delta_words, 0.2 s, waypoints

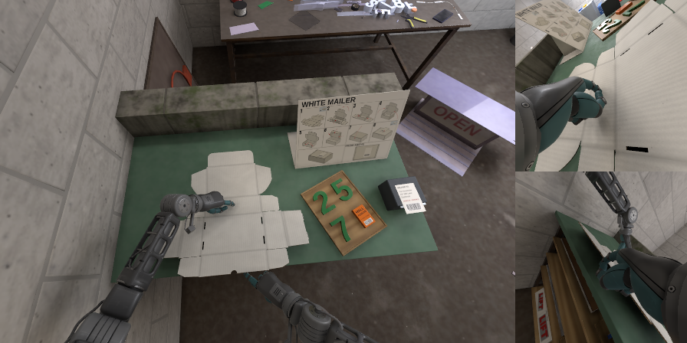R 14 821 -42, -21 96 18, -74 -27 62, 0, tips 33 78 94, 30 107 122, 6 40 64, -10 38 59. L -162 865 218, -2 100 -2, -86 -3 -52, 0, tips 33 -78 94, 29 -111 121, 6 -40 64, -10 -38 59. Base. Head -5 66. Camera 1737, 0 91 41, 100 0 0

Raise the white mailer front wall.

R left 2 up 45 away 27 tipaway 0t500500500i497506498m500500500r500500500 L left 4 down 12 near 5 tipnear 1 tipleft 3t500500500i497515505m500500500r500500500 B500500500
